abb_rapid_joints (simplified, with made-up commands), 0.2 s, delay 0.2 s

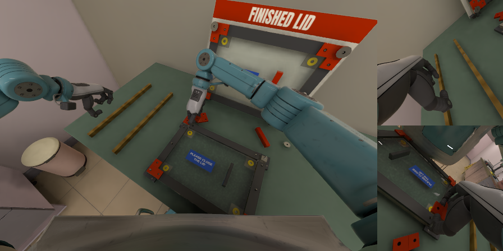R joints 81 7 -70 56 101 -102 -99, 486 -29 78, 0 -1 -100, -86 51 0, 14, tips 18 26 107, 18 66 108, 6 44 63. L joints 54 73 -42 120 66 -64 25, 493 321 138, 1 0 -100, -95 31 -1, 22, tips 17 -22 106, 17 -73 108, 6 -44 74. Torso joints 257. Base. Head 0 55. Camera 160 0 501, 57 0 -82, 0 -100 0
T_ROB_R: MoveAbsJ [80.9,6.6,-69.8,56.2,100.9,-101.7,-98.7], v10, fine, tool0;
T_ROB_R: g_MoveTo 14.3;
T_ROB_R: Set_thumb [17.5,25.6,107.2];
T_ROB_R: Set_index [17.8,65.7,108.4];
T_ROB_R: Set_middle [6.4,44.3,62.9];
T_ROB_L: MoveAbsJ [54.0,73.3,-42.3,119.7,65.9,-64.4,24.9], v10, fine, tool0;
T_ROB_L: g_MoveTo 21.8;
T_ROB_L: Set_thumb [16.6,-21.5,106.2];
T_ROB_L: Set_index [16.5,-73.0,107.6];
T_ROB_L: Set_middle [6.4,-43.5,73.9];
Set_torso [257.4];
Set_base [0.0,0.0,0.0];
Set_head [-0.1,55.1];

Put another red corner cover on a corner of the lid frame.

T_ROB_R: MoveAbsJ [79.8,1.5,-71.6,46.7,99.0,-99.0,-104.8], v200, fine, tool0;
T_ROB_R: g_MoveTo 0.0;
T_ROB_R: Set_thumb [17.3,32.9,104.1];
T_ROB_R: Set_index [19.4,55.9,104.3];
T_ROB_R: Set_middle [6.4,44.3,62.8];
T_ROB_L: MoveAbsJ [54.0,73.4,-42.3,119.7,66.0,-64.3,24.9], v10, fine, tool0;
T_ROB_L: g_MoveTo 22.3;
T_ROB_L: Set_thumb [16.8,-21.3,106.2];
T_ROB_L: Set_index [16.4,-73.0,107.5];
T_ROB_L: Set_middle [6.4,-43.5,73.8];
Set_base [-0.1,0.1,0.0];
Set_head [0.1,55.0];
